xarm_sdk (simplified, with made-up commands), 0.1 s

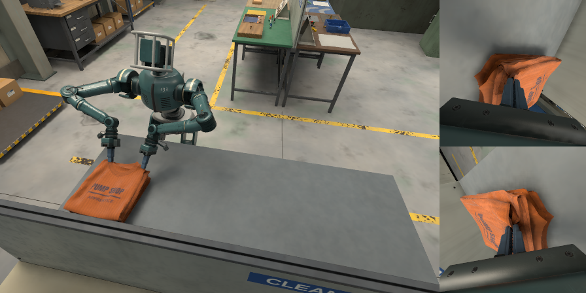R 481 -141 905, 67 15 -73, -73 0 -68, 4. L 480 57 909, 66 -15 -73, 74 -1 67, 2. Base. Camera 1221 631 1906, -70 -15 -70, -23 97 3
right.set_servo_cartesian([480.9, -141.1, 905.0, -137.0, 6.3, -84.1])
right.set_gripper_position(30)
left.set_servo_cartesian([479.7, 57.3, 908.6, 137.4, 5.7, 83.8])
left.set_gripper_position(17)
base.move(0.0, 0.0, 0.0)

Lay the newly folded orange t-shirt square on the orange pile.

right.set_servo_cartesian([473.8, -141.6, 905.0, -137.0, 6.3, -84.1])
right.set_gripper_position(42)
left.set_servo_cartesian([474.0, 58.3, 908.1, 137.4, 5.7, 83.8])
left.set_gripper_position(1)
base.move(-0.2, 0.2, 0.0)
